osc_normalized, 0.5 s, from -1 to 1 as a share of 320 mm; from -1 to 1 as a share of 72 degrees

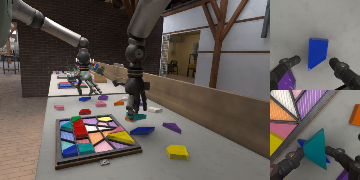R 516 -47 75, 3 1 -100, 78 63 3, 33, tips 0 -27 145, 23 82 143, 0 24 146, -23 82 143. L 487 496 47, 3 -4 -100, -59 80 -5, 52, tips 0 35 145, 23 -103 129, 0 -34 147, -23 -102 129. Base. Camera 155 -595 298, 54 82 -19, 84 -54 5

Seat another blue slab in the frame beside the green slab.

[-0.352, -0.042, 0.000, -0.006, 0.012, 0.795, 0.71, 0.000, 0.000, 0.000, 0.000, -0.010, 0.006, 0.000, 0.000, 0.000, 0.000, -0.010, 0.006, 0.000, 0.000, 0.000, 0.000, 0.000, 0.000, 0.18, 0.000, 0.000, 0.000, 0.000, 0.000, 0.000, 0.000, 0.000, 0.000, 0.000, 0.000, 0.000, 0.000, 0.000, 0.000]
